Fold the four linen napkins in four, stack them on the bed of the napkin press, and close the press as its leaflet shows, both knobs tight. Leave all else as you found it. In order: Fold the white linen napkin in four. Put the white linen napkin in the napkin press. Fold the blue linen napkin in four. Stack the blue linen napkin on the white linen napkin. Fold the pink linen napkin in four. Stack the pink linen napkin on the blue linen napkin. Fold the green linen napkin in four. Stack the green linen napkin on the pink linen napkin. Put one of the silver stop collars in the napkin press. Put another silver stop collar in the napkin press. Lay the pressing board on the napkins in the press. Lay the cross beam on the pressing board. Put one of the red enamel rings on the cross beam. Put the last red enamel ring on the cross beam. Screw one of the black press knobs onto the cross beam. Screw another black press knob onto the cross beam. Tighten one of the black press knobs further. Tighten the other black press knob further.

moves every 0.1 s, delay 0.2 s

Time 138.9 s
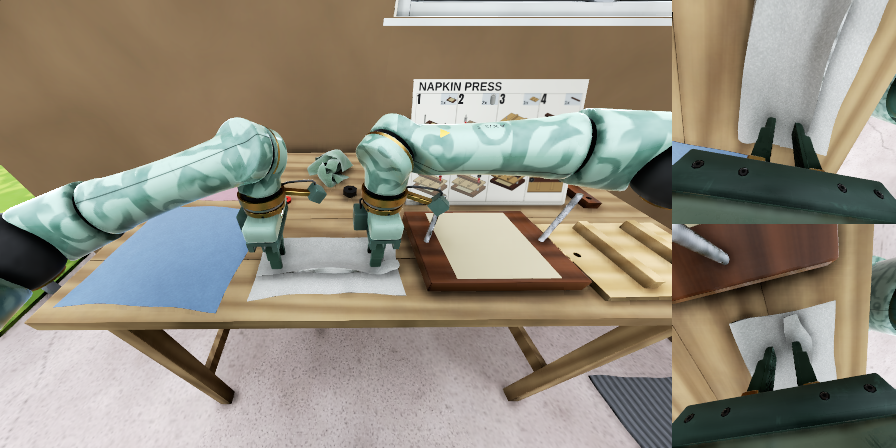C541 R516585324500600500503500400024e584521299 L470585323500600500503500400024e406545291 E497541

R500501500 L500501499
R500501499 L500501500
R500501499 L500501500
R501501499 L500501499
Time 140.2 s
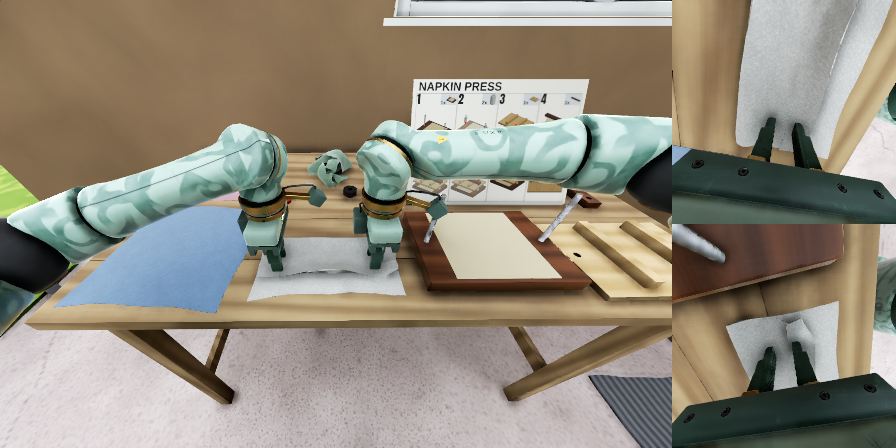C541 R516587324500600500503500400024e584523299 L470587323500600500503500400024e406547291 E497541

R500501496500500500506 L500500496500500500505
R500501496 L500500496
R500501496501500500506 L500501496500500500506
R500501496 L500501496
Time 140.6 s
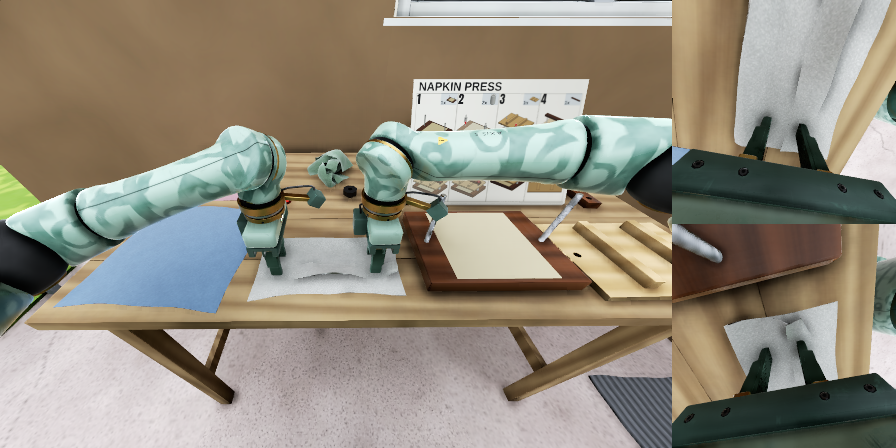C541 R516587323500600500503500400036e584523299 L470587322500600500503500400036e405547291 E497541

R500501496500500500506 L501501496500500500506
R500501496 L501502496
R500501496500500500506 L500501496500500500507
R501501496 L500501496
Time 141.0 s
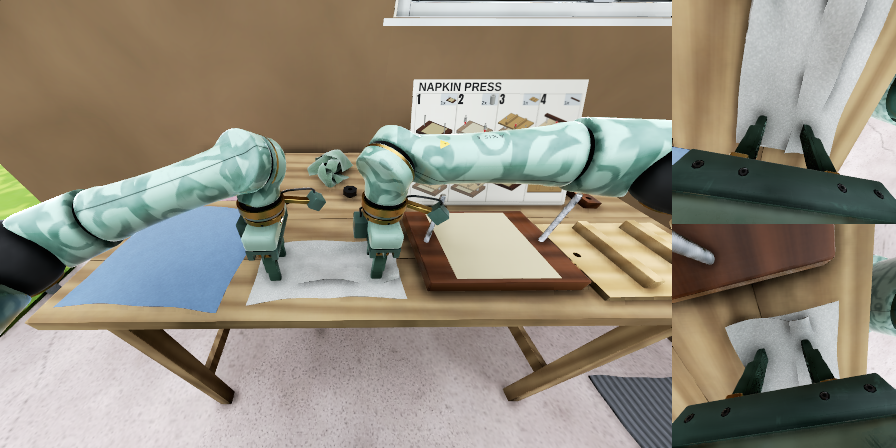C541 R516587322500600500503500400048e584523299 L470587321500600500503500400047e405547290 E497541

R501501496500500500507 L500501496500500500506
R500501495 L500501495
R500501495500500500506 L500501495500500500506
R500501496 L500501496
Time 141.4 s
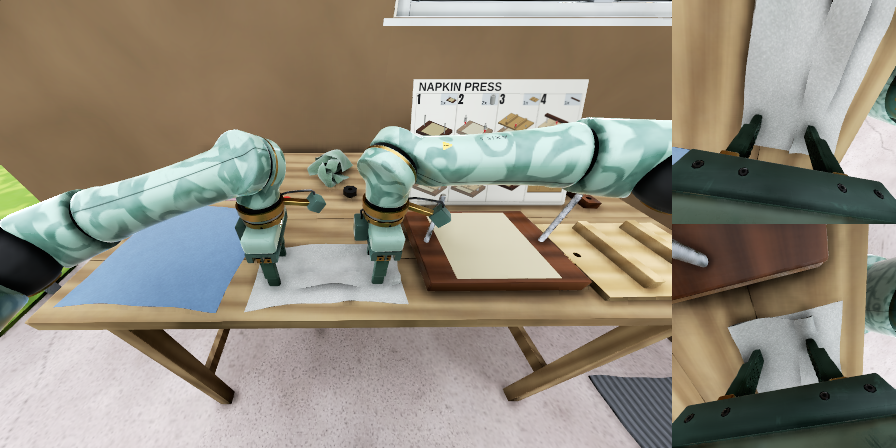C541 R516587320500600500503500400060e585523299 L470587319500600500503500400060e404547290 E497541

R500501497 L500501496
R500501497
hold
hold
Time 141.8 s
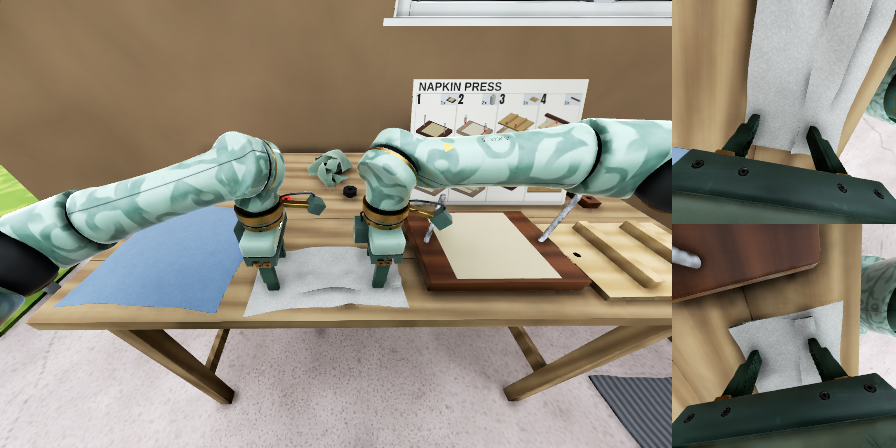C541 R516587319500600500503500400066e585523299 L470587318500600500503500400066e404547290 E497541

hold
R501496500500500500497 L500496499500500500497
R501491500500500500491 L500491499500500500490
R502487501 L499488500
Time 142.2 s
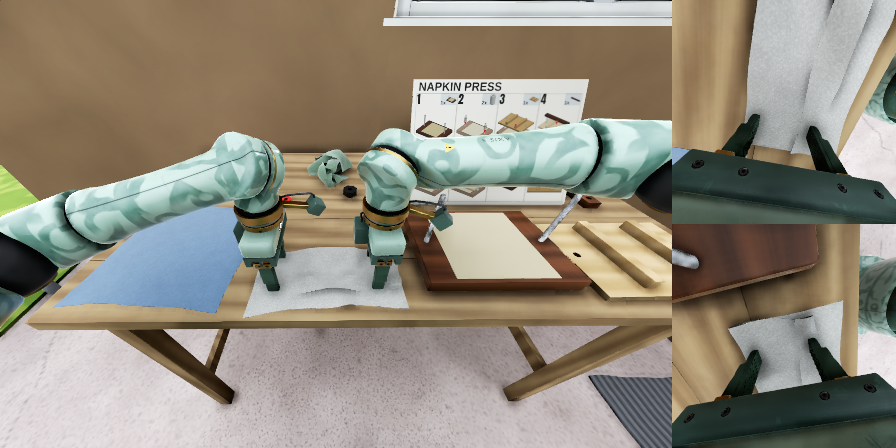C541 R516587319500600500503500400066e585523299 L470587318500600500503500400063e404546290 E497541

R503487502500500500494 L498488502500500500495
R505491505 L497491505
R508494509500500500493 L496494509500500500493
R511496514 L494496512
